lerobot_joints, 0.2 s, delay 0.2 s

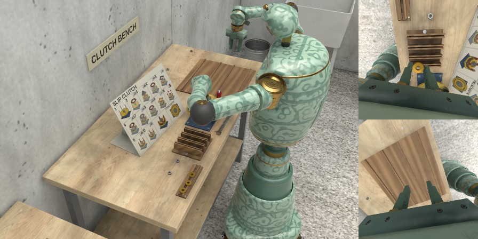R joints 120 80 -113 119 -120 109 -76, 369 -390 216, 0 0 -100, -98 20 0, 43. L joints 105 59 -111 133 113 -93 -3, 336 234 149, 0 1 -100, 97 -26 0, 29. Torso joints 406. Base. Camera -143 1514 1273, 32 -71 -63, -91 -41 -1
{"right_j1.pos": 119.6, "right_j2.pos": 79.9, "right_j3.pos": -112.8, "right_j4.pos": 118.9, "right_j5.pos": -120.5, "right_j6.pos": 109.4, "right_j7.pos": -75.8, "right_grip.pos": 39, "left_j1.pos": 104.8, "left_j2.pos": 58.8, "left_j3.pos": -111.0, "left_j4.pos": 133.3, "left_j5.pos": 113.4, "left_j6.pos": -93.1, "left_j7.pos": -3.2, "left_grip.pos": 26, "t1.pos": 405.6, "forward.pos": 0.0, "left.pos": 0.0, "turn_left.pos": 0.0}

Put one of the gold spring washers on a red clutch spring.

{"right_j1.pos": 119.6, "right_j2.pos": 80.0, "right_j3.pos": -112.8, "right_j4.pos": 118.8, "right_j5.pos": -120.4, "right_j6.pos": 109.4, "right_j7.pos": -75.8, "right_grip.pos": 39, "left_j1.pos": 108.2, "left_j2.pos": 40.1, "left_j3.pos": -106.3, "left_j4.pos": 130.9, "left_j5.pos": 121.2, "left_j6.pos": -92.9, "left_j7.pos": 2.7, "left_grip.pos": 0, "t1.pos": 405.6, "forward.pos": 0.0, "left.pos": 0.0, "turn_left.pos": 0.0}
